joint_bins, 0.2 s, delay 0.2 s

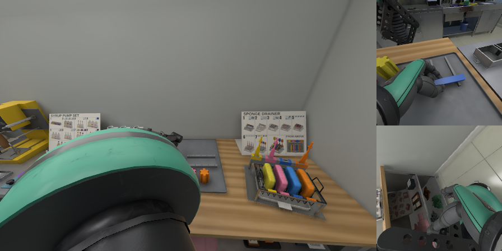R joints -50 -10 30 82 112 -61 -14, 73 -222 701, 55 83 -9, 57 -45 -69, 96, tips 15 -12 123, 21 106 124, 4 106 125, -13 107 122, -28 104 102. L joints 22 69 -46 38 82 -106 -148, 115 667 829, -49 29 -82, 50 87 0, 4, tips 15 -33 124, 17 -61 125, 6 -44 70, -10 -40 62, -21 -39 56. Torso joints 337. Base. Head 63 28. Camera 61 82 1420, 38 79 -49, 89 -45 -4

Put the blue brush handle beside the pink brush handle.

128 128 128 128 128 128 128 255 128 128 128 128 128 128 128 128 128 128 128 128 128 128 128 122 138 131 141 136 126 132 0 128 130 130 128 126 130 128 128 127 128 127 127 128 128 127 128 128 128 128 128 128
